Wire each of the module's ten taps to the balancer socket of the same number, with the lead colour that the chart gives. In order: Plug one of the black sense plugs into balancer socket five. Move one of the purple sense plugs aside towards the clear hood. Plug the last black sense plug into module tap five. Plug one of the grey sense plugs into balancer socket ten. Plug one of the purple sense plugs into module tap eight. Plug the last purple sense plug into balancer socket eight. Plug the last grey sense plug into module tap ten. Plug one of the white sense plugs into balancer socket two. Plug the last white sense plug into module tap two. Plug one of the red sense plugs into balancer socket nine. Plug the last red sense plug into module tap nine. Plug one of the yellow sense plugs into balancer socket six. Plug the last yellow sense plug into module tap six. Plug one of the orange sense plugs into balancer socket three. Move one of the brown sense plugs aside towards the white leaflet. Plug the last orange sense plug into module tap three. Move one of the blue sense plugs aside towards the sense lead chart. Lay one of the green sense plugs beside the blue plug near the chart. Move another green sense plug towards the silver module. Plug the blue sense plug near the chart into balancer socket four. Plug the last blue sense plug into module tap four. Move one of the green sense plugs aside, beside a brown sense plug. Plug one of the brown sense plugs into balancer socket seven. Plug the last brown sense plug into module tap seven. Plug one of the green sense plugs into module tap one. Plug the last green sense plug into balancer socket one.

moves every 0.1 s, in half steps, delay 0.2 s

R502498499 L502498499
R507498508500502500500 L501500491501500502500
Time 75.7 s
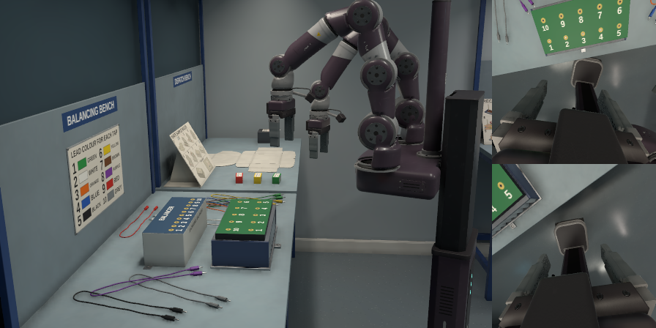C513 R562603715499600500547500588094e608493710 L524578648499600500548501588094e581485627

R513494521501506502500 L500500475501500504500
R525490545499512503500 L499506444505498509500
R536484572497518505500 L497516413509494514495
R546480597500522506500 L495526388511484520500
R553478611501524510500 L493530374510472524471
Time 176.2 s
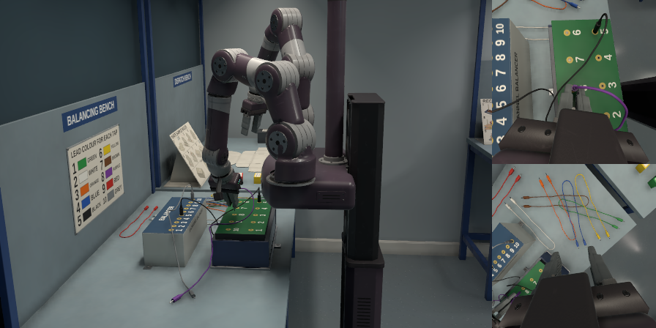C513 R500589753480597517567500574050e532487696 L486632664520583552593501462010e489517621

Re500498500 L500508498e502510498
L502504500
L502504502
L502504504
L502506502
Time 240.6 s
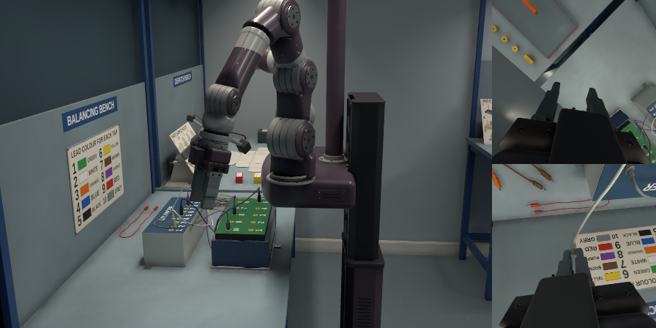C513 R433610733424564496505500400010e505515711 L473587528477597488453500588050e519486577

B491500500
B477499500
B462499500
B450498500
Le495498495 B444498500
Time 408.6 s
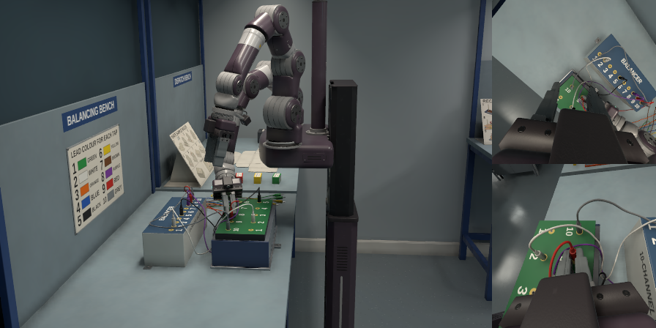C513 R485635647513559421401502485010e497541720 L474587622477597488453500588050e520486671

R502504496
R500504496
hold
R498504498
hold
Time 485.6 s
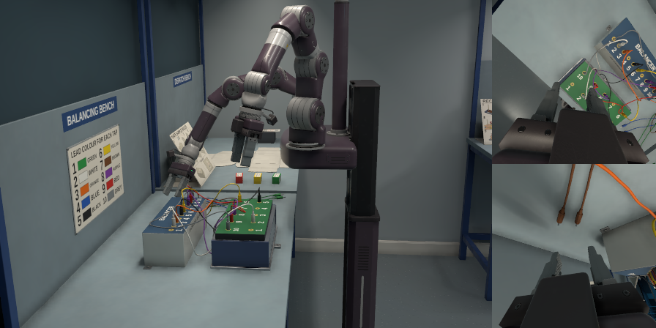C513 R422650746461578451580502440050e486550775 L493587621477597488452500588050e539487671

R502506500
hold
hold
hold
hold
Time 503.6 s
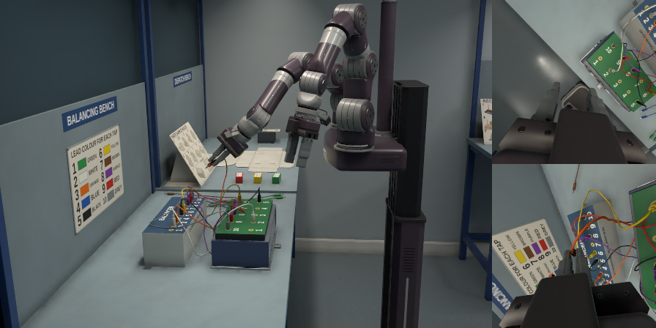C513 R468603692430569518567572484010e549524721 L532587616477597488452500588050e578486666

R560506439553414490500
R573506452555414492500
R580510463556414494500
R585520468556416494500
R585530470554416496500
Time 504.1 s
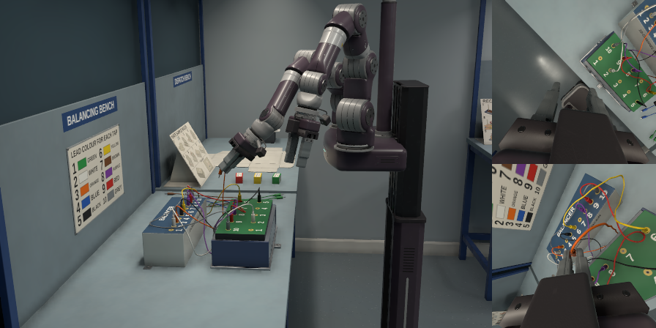C513 R479605673430571497552554567010e554521718 L532587616477597488452500588050e578486666

R583548471550416500500
R577566473543418505500
R558582481535430506500
R535586492527446507500
R516566498515470504500
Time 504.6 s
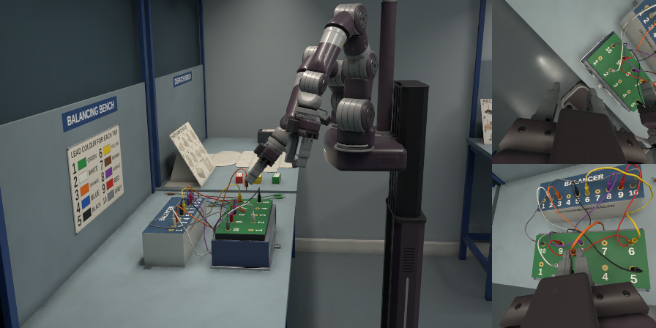C513 R498613666437576483493516599010e561519714 L532587616477597488452500588050e578486666

R506538501504488502500
R502516502
R502508504
R500502504
hold
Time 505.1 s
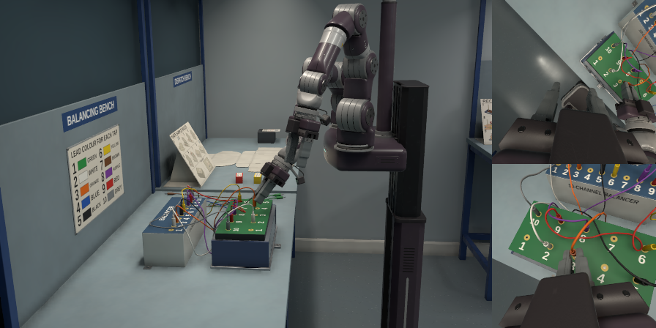C513 R505629663441577476460499592010e560528711 L532587616477597488452500588050e578486666

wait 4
R502498504
hold
hold
hold
R504504504
R506510503
R506512503
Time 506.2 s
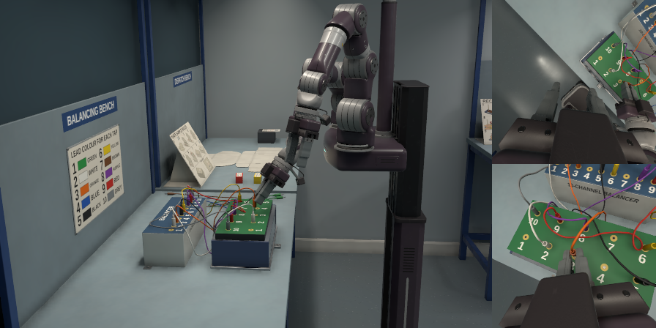C513 R505630663441577476461499592010e560528711 L532587616477597488452500588050e578486666

R504512502
R502508502
R498504500
R496502500500500500500
R498504500
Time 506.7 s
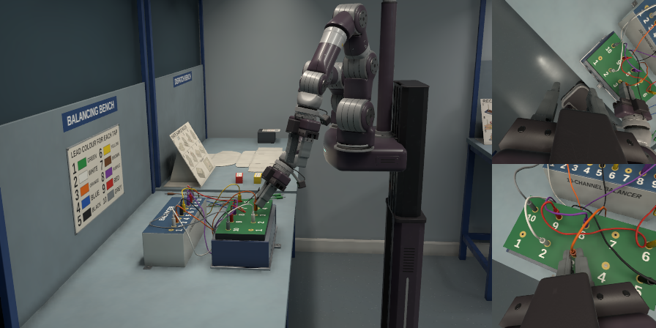C513 R506633664441577476461499592010e560531710 L532587616477597488452500588050e578486666

R500506502
R500510502
R500510504
hold
hold
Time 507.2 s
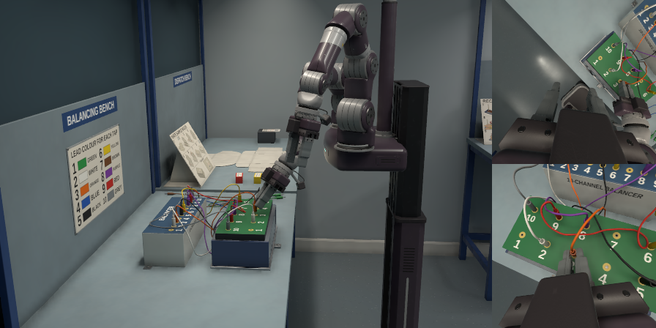C513 R505634663441577476461499592010e560532710 L533587616477597488452500588050e578486666

hold
R500508504
R500514504
R500518502
R500518504
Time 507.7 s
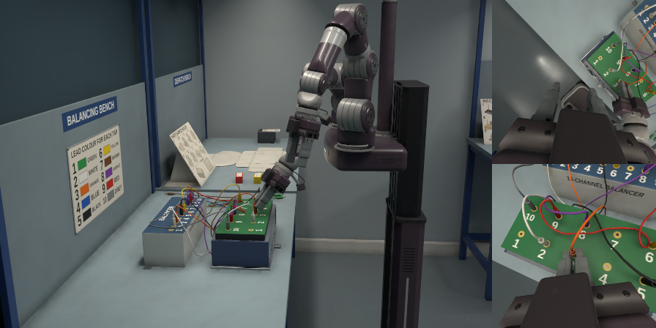C513 R505635663441577475461499592010e560532710 L533587616477597488452500588050e578486666

R500522504
R500526504
hold
R500518504
hold
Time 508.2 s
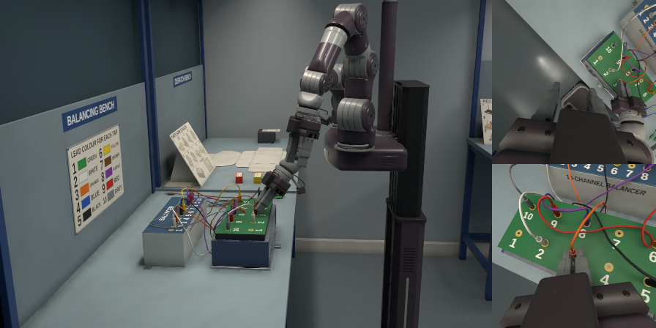C513 R505637663439576475461499592010e560535709 L533587616477597488452500588050e578486666

hold
R500510504
R502500504
R502496504
R502494504
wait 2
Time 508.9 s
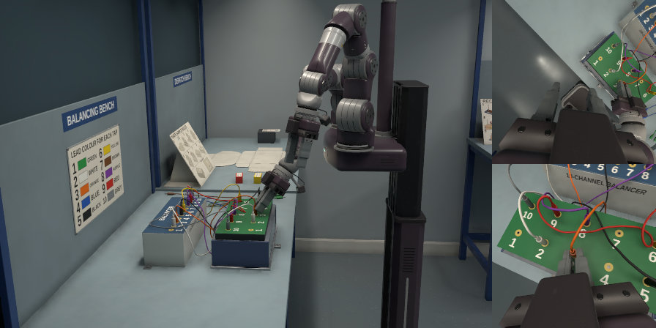C513 R505637663441577476461499592010e560534709 L532588616477597488452500588050e578487666

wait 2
R502500502
R502504504500500500510
R502504504500500500509
R502502502
R504496502
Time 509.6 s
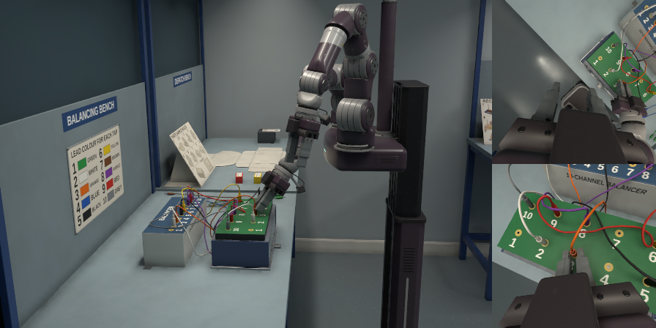C513 R505637663441577476461499592020e559534709 L533587616477597488452500588050e578486666

R506490503
R515476508
R526458513
R542430519
R553404522
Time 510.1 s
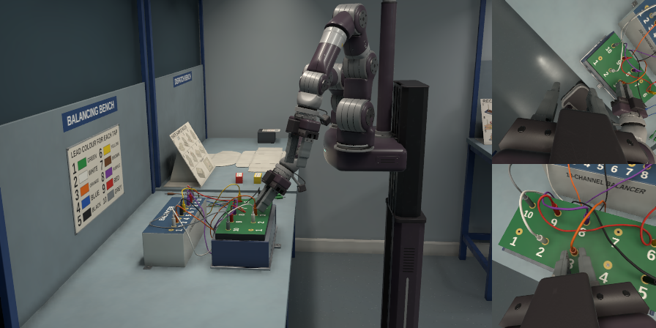C513 R507635664441577476461499592019e560532710 L532587616477597488452500588050e578486666

R550388519
R533388506
R497418476
R464454452
R458484452
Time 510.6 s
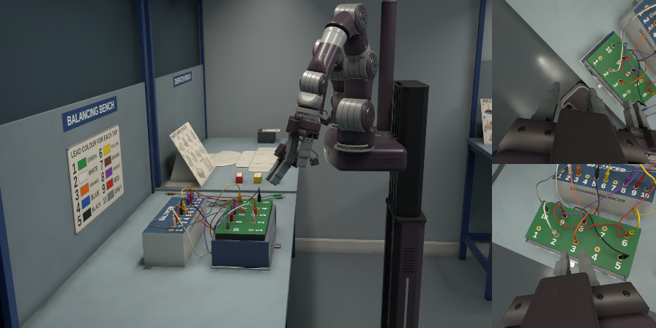C513 R517611667441577475460499592019e570511718 L533587616477597488452500588050e578486666

R470494467
R486496485
hold
hold
hold
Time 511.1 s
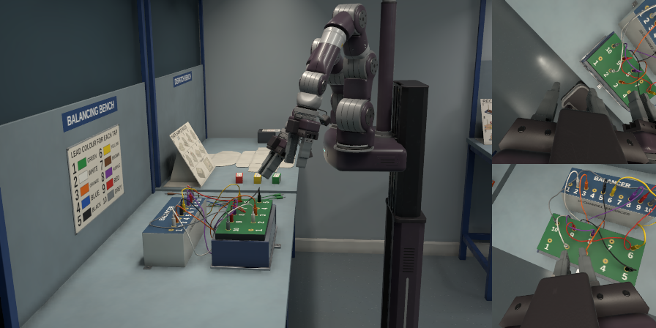C513 R510606658441577476461499592019e568512715 L532588616477597488452500588050e578486666

hold
B507504500
B519511500
B532519501
B542525501
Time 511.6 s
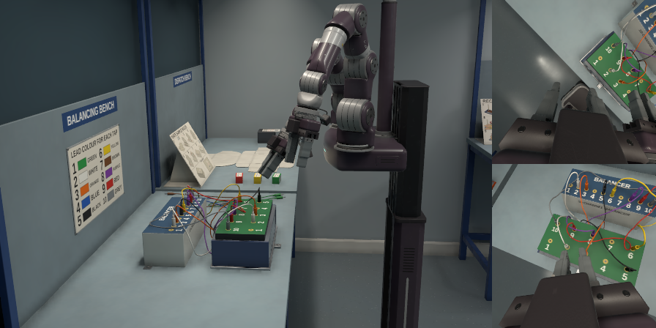C513 R510605658441577476461499592019e567512715 L532587616477597488452500588050e577486665

B550530501
R494502499500500500500 B553531500
B551530500
B544526500
B535521501
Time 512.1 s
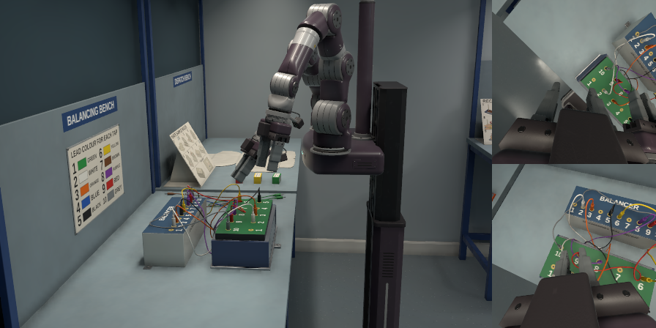C513 R486606647441577476461499592019e544512704 L508588605477597488452500588050e554487655

B523514501
hold
hold
hold
R504498504
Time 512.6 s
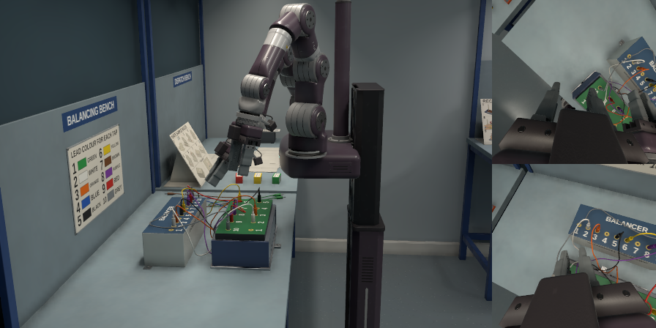C513 R469606639441577476460499592019e528512697 L491588597478597488452500588050e539486648

hold
hold
hold
hold
hold
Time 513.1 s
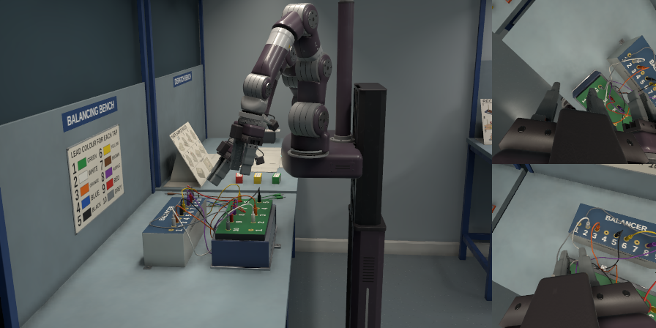C513 R470606639441577476460499592019e528512697 L493588598477597488452500588050e538486647

R502496518500498502500
R500498534502496504500
R495498563505492508500
R489498588507488511500
R484500608512484515500
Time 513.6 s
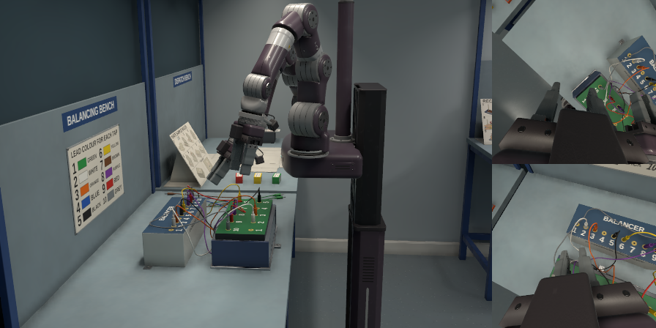C513 R470605642440576475459498591019e528511698 L493587598477597488452500588050e538486647

R479504623514480517500
R478510633518476514500
R483516641519472510500
R495526643523472504500
R507536642524474495509
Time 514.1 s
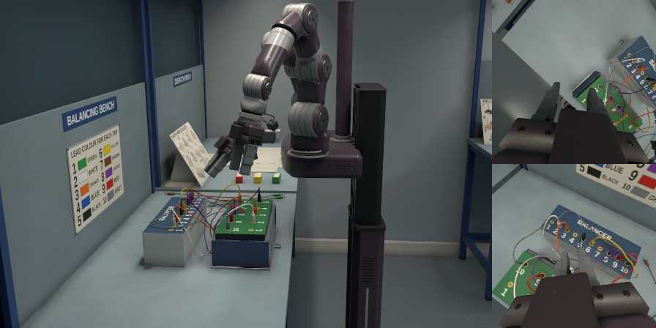C513 R466606666435571473448485584019e525505713 L493587598477597488452500588050e538486647

R521552637522480484500
R534564631521490470509
R553564621519514452500
R568558611519536436506
R583552600520548427500
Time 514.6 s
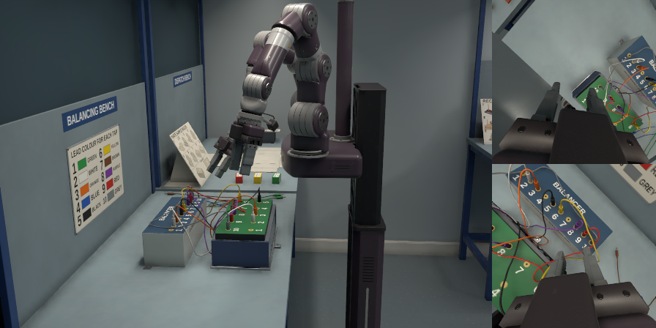C513 R468617704448581474428475565033e519505731 L493587598477597488452500588050e538487647

R590550593522552427508
R591550583517560432500e450532518
R586550573513570438500e444546524
R574550550507582451500e449552530 Le502502502
R562550534502594462500
